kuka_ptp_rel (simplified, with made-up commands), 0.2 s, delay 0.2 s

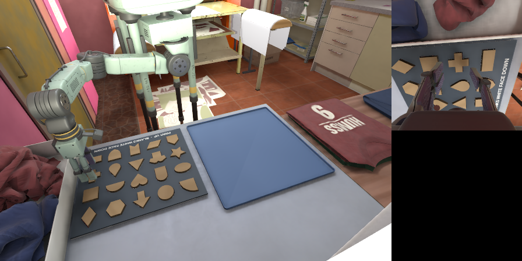R joints 97 100 -85 81 100 -96 90, 553 -481 62, 0 0 -100, -96 26 0, 58. Torso joints 596. Base. Camera 1099 -360 558, -68 34 -65, 49 87 -5

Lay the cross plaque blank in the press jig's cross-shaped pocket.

PTP_REL {A1 -2.37, A2 4.23, A3 0.95, A4 -2.07, A5 3.65, A6 -2.00, A7 10.90}
GRIP(94.6)
